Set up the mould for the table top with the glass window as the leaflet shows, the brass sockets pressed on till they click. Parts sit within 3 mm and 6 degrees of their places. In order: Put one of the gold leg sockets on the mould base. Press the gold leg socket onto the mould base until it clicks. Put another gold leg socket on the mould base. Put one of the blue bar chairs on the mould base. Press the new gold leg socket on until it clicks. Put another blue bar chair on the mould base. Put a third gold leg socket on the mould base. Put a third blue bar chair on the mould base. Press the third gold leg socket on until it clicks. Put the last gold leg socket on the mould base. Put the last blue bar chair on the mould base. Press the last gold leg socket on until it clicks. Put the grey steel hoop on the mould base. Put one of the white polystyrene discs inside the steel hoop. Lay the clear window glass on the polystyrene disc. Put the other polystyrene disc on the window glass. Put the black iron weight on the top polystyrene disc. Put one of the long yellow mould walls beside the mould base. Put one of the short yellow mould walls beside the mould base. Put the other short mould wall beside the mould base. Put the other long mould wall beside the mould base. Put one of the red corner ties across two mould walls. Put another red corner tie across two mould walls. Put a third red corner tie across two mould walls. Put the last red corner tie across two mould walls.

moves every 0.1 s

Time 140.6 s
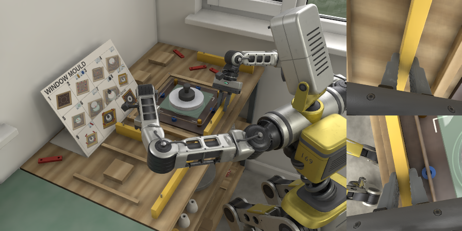C540 R545738540477586455411501546017e626705583 L471742505500600500547500588017e486693434

R500501500501500499509
hold
hold
R500491500 L501495502
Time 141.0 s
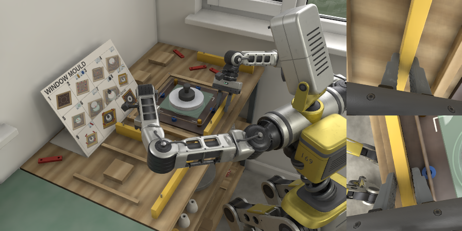C540 R545738540478587456411501546026e625705583 L471742505500600500547500588017e486693434

R500477501500501500500 L505485506e499491507
R500470513502505498500 L512478515
R501476533505510496500 L520478525
R501485550508515494500 L526484532
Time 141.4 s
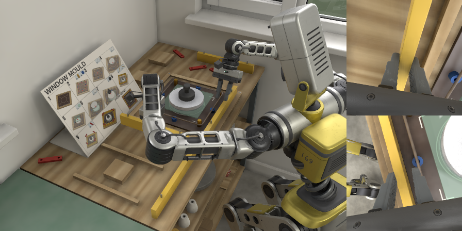C540 R545727549477590462417502555026e626698583 L477734512500600500547500588017e486688439

R501493557510518492500 L529489535
R501497559511521492500 L527497532
R501500559512524493500 L521506527
R502500560513526494500 L514509518e500495516
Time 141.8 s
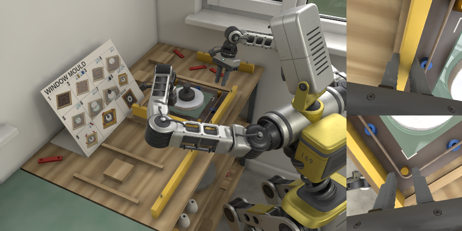C540 R546726574479597484439500579026e628691583 L488734525500600500547500588017e485684452

R501500560514528496500 L507505508
R501499560515529497500
R501498560515529499500
R501498560516529501500
